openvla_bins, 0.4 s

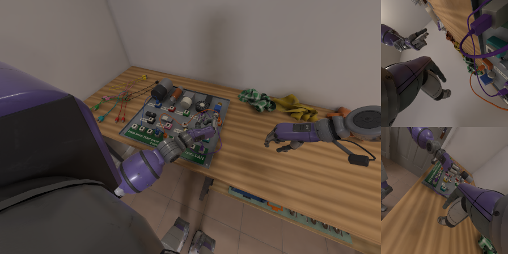R 305 74 466, -1 56 83, -88 -39 26, 13, tips 15 27 124, 15 67 125, 6 44 74, -10 40 66. L 79 -42 547, 27 -79 56, -96 -18 21, 12, tips 15 -27 124, 15 -66 125, 6 -43 74, -10 -40 66. Base. Head 28 52. Camera 1406, 0 -61 -79

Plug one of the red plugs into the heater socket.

128 128 128 128 128 128 35 128 128 128 128 128 128 128 128 128 128 128 128 128 128 128 128 128 128 33 128 128 128 128 128 128 128 128 128 128 128 128 144 177 143 128 128
